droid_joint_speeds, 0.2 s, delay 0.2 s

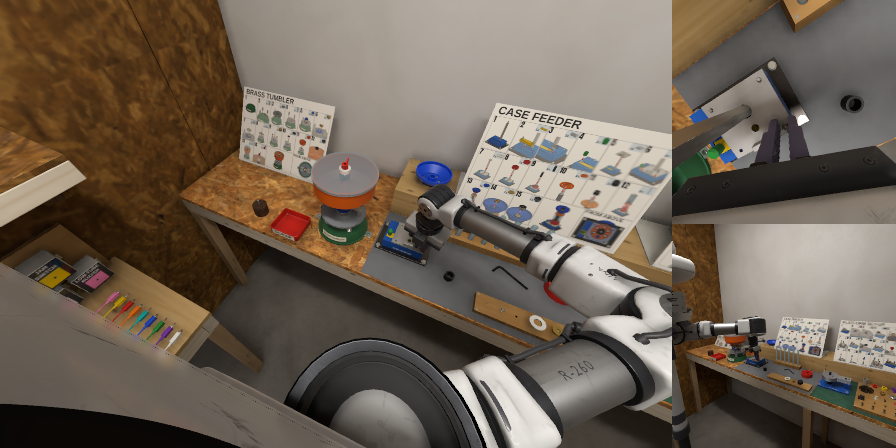R joints 59 94 -105 112 76 -72 78, 732 -54 59, 18 -8 -98, -37 -93 0, 12. Torso joints 665. Base. Camera 242 29 670, 60 24 -77, 37 -93 0

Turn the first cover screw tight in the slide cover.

[0.10, 0.01, 0.00, -0.08, 0.31, 0.26, -1.90, 0.89, -0.003, 0.000, 0.000, 0.00]
